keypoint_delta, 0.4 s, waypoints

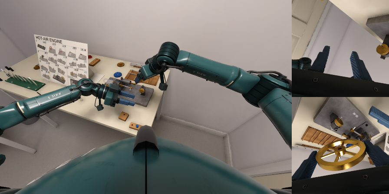R 3 355 424, -32 82 47, -84 -1 -54, 99. L -67 425 337, 91 42 0, -10 21 97, 46. Base. Head 0 50. Camera 561, 0 77 64, 100 0 0

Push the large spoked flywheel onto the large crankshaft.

R526537572446540431459437518 L505500493500486519477556533 B500500500
